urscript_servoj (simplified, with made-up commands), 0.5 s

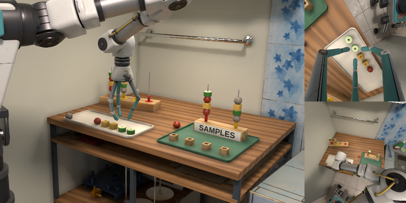R joints 62 127 -90 140 82 -60 -30, 178 -549 68, 0 0 -100, 70 71 0, 43, tips 0 -27 200, 25 14 200, -24 14 200. Torso joints 329. Base. Camera -1031 156 501, 79 -56 -26, -57 -82 2
servoj([1.0812, 2.2238, -1.5735, 2.4494, 1.4283, -1.0415, -0.5254])
rq_move(193)
set_thumb([0.000, -0.027, 0.200])
set_index([0.025, 0.014, 0.200])
set_middle([-0.024, 0.014, 0.200])
set_torso([0.329])
set_base([0.000, 0.000, 0.0000])

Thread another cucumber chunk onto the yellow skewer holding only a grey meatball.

servoj([1.0810, 2.2196, -1.5706, 2.4434, 1.4317, -1.0429, -0.5280])
set_middle([-0.023, 0.014, 0.200])
set_base([0.000, 0.000, 0.0006])
